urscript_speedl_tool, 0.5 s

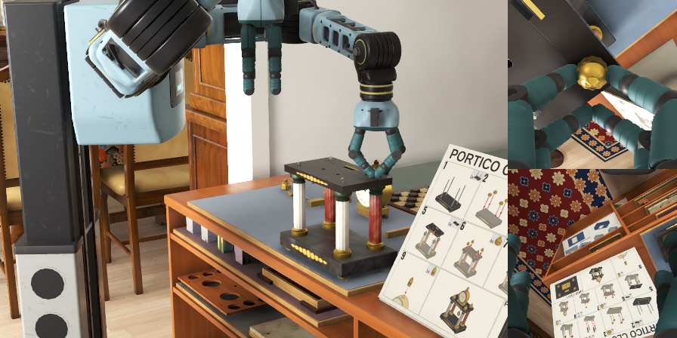R 8 180 1231, 0 100 0, 1 0 100, 112, tips 19 -66 131, 19 66 131, -19 66 131, -19 -66 131. L 216 396 1513, 0 100 0, 98 0 -21, 17, tips 18 17 130, 19 -17 131, -19 -5 126, -19 5 127. Base. Camera 603, -1 25 97, 100 2 0

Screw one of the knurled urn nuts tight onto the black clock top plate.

speedl(in_tool([0.000, 0.000, 0.000, 0.00, 0.00, 0.00]), a=5) # right
rq_move(0) # right
set_thumb([0.000, 0.000, 0.000]) # right
set_index([0.000, 0.000, 0.000]) # right
set_middle([0.000, 0.000, 0.000]) # right
set_ring([0.000, 0.000, 0.000]) # right
speedl(in_tool([0.018, -0.032, 0.000, 0.00, 0.00, 2.04]), a=5) # left
rq_move(250) # left
set_thumb([0.000, 0.000, 0.000]) # left
set_index([0.000, 0.000, 0.000]) # left
set_middle([0.000, 0.000, 0.000]) # left
set_ring([0.000, 0.000, 0.000]) # left
set_base([0.000, 0.000, 0.000])
